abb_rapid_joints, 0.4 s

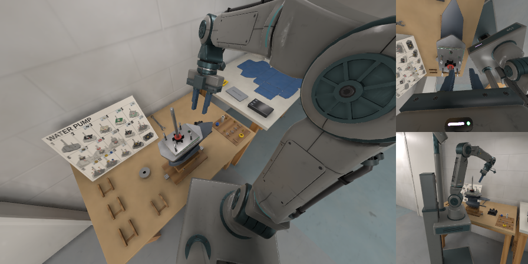R joints 18 6 48 103 14 91 53, 338 208 398, -40 12 -91, -41 -91 6, 34. Torso joints 465. Base. Head 9 55. Camera -5 161 741, 57 9 -82, 15 -99 0
MoveAbsJ [18.3,5.9,48.0,102.9,13.5,90.6,53.4], vmax, fine, tool0;
g_MoveTo 34.4;
Set_torso [465.0];
Set_base [0.0,0.0,0.0];
Set_head [8.7,54.9];

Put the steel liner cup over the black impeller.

MoveAbsJ [13.3,15.0,55.0,92.3,5.3,98.6,50.3], vmax, fine, tool0;
